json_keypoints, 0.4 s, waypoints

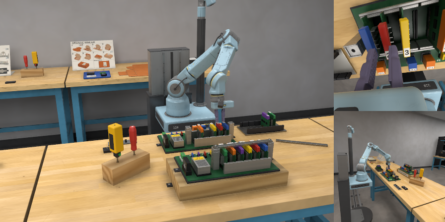R 521 73 116, 20 -1 -98, -1 -100 0, 20. Base. Camera 1901 -507 686, -92 22 -33, 24 97 -2
{"arm": {"points": [497.1, 74.2, 233.8, 521.2, 93.4, 116.1, 520.9, 53.6, 116.3]}, "base": [0.0, 0.0, 0.000]}

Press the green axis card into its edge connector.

{"arm": {"points": [490.7, 138.7, 260.9, 500.4, 183.9, 143.2, 526.6, 108.5, 143.5]}}
